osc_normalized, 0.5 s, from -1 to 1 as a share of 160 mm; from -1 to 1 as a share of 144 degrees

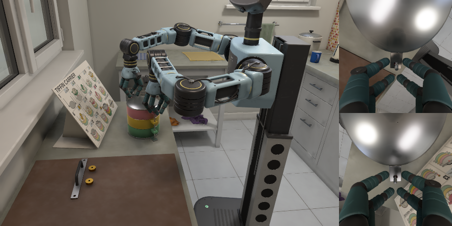R 566 -53 155, 0 0 -100, 79 62 0, 23, tips 19 -20 130, 19 19 130, -19 10 127, -19 -10 127. L 426 120 154, 0 0 -100, -75 -67 0, 23, tips 19 21 131, 19 -19 131, -19 -9 129, -19 10 129. Base. Camera 316 1121 636, 5 -90 -44, -100 -7 2

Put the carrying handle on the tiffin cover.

[0.001, 0.003, 0.059, 0.000, 0.000, 0.000, 0.40, 0.000, -0.016, 0.007, 0.000, 0.024, 0.004, 0.000, 0.071, 0.020, 0.000, -0.077, 0.020, 0.003, -0.002, 0.052, 0.000, 0.000, 0.000, 0.40, 0.000, 0.008, 0.000, 0.000, -0.019, 0.000, 0.000, -0.073, 0.012, 0.000, 0.067, 0.012, 0.000, 0.000, 0.000]
